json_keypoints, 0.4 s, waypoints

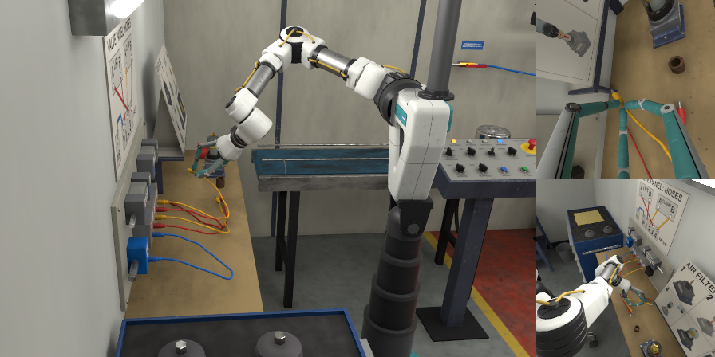R 620 -257 978, 63 -33 -70, -62 33 -71, 8, tips 0 -18 199, 6 -1 196, -6 -2 197. Base. Camera 427 1265 1656, -2 -91 -41, -100 0 4
{"arm": {"points": [544.5, -216.8, 1062.1, 628.7, -261.3, 987.9, 611.8, -252.1, 968.2], "thumb": [0.0, -18.1, 199.3], "index": [6.2, -0.9, 196.3], "middle": [-5.9, -1.9, 196.8]}, "base": [0.0, 0.0, 0.000]}

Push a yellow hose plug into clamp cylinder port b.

{"arm": {"points": [520.1, -204.3, 1169.9, 617.1, -219.9, 1098.9, 594.2, -216.1, 1074.7], "thumb": [0.0, -17.2, 199.1], "index": [-9.3, -3.7, 190.1], "middle": [9.5, -5.2, 190.8]}, "base": [-0.1, 0.0, 0.000]}
